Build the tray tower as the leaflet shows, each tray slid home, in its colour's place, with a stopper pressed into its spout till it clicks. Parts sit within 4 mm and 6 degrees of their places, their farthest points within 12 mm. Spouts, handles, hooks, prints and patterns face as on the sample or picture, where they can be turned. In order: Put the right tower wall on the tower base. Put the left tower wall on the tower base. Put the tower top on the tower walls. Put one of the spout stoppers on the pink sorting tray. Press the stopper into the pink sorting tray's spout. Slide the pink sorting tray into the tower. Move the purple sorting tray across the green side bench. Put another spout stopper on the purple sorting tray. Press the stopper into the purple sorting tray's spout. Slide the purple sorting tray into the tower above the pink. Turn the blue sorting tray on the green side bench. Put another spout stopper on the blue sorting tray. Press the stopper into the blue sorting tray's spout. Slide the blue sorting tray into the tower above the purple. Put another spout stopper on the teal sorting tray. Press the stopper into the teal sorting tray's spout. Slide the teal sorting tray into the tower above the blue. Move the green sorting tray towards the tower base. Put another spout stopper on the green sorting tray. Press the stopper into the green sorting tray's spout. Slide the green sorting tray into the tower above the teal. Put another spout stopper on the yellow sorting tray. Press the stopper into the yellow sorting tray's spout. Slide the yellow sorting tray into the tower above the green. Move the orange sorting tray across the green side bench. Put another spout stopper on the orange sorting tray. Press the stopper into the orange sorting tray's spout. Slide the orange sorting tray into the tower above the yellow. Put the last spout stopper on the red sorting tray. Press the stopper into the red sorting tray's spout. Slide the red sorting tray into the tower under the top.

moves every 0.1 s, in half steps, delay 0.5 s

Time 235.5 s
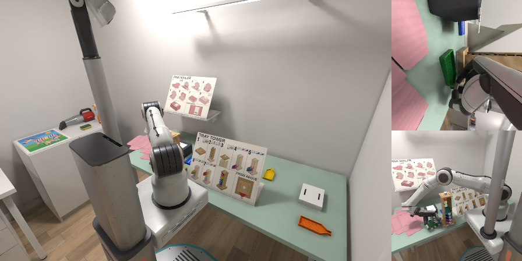C525 R424688505472567431593500463010t525544654i525589657m509563598r486556586l469558578e438578481

R498496496528504485500t500503500i501495500
R500498496530504486500t500502500i501494500
R500498496529504487500t500503500i501494500
R499498497529504487500t500503500i500494500
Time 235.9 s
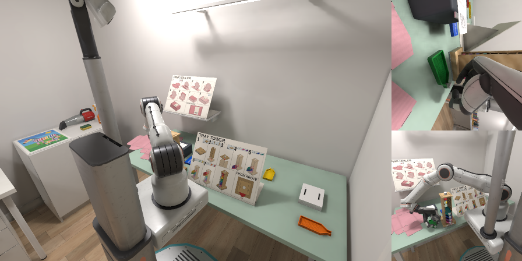C525 R424683505474573436592500462007t524546654i525588657m509562605r486557592l470555584e438569477

R499498497530504486500t500504500i500494500
R499500494530506486500t500504500
R499500494530506486500t500504500
R500500496528504485500t500504500
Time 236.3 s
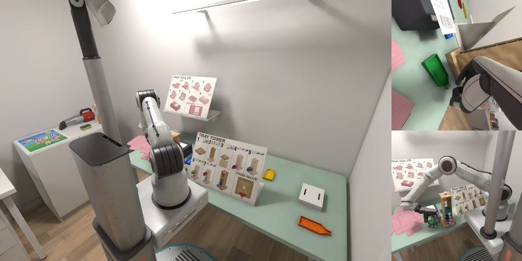C525 R424683506480585452591499459001t524549654i526582657m509562605r486557594l470556585e437561472

R499500497527504486500t500504500i500499499
R498500496525504487500t501502499i501496498
R500500496518502490500t501506497i502493496m500499495r500500496l501500496
R499500497513502494500t500501498i500497498
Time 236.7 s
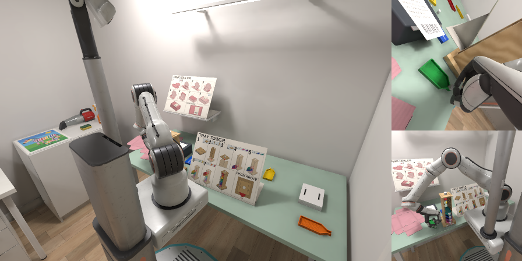C525 R424684507489596476589499454000t524554655i526575657m509562605r486557594l470556585e434550464

R501504498t500501499i500498499m500500495r500500496l501500496
R501510498m500500496r500500496l500500496
R503514499m500501497r500501497l500501497
R503516499t500501499m500501498r500501498
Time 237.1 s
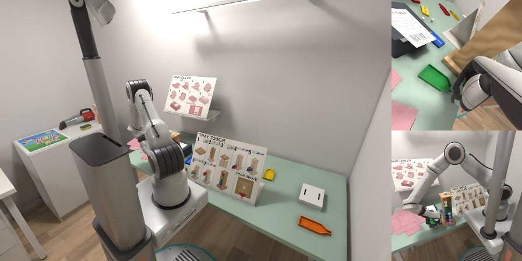C525 R424685507498600496588499452000t525557655i527574657m509562605r486557594l470556585e431547459

R501518498r499502499
R501524498t501506498i501495498r499501500
R500528500t502518491i503485491r500501500
R501532498t504528484i505476484m500500498r500501498l500501498
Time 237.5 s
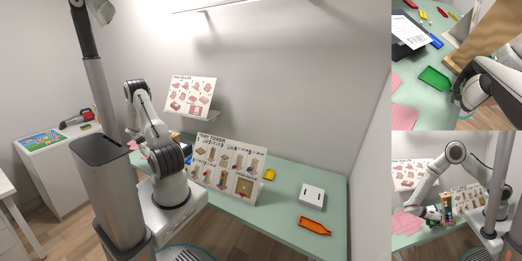C525 R424686507500600500587500451000t524556654i527574657m509561599r486557588l470556579e431547459

R503532499t505529484i505475484m500500496r500501496l500501497
Rt505528485i505475485m500500496l500501497
Rm500500496r500501496l500501497
Rt500497503i499503504m499499512r500498511l501497510
